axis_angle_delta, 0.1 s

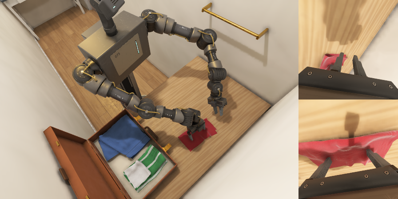R 658 13 800, 34 -6 -94, 18 98 0, 108. L 692 197 866, 49 -25 -83, 87 2 50, 29. Base. Camera 749 -359 1927, -41 28 -87, 74 66 -14

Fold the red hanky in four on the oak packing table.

right position: 0.2 0.1 1.3; rotation: -0.18 -0.66 -0.73 2.2
left position: 0.0 0.0 0.0
base: 0.0 0.0 0.0
